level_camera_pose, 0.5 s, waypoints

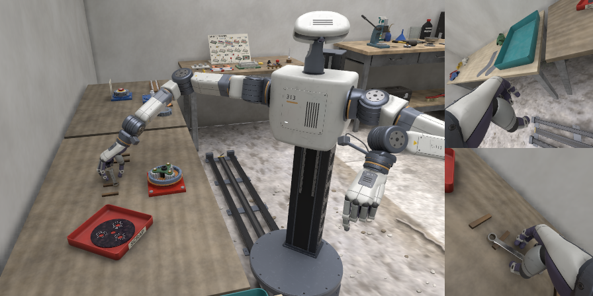R -450 689 1173, -2 100 -7, -90 -4 -43, 37, tips 15 21 124, 24 72 125, 6 73 125, -10 41 62, -22 40 58. L 330 543 693, 0 100 0, 66 0 76, 32, tips 15 -14 124, 15 -79 126, 6 -43 74, -9 -40 66, -21 -39 60. Base. Camera 705, 0 44 90, 100 1 0
R387672543498600493410496457037t500500500i500500500m500500500r500500500l500500500 L583636423500600500566500576032t500500500i500500500m500500500r500500500l500500500 B500500500

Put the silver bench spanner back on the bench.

R387669543498600493410496457037t500499500r500500503l500500501 Lt500501500i500499500m501500500
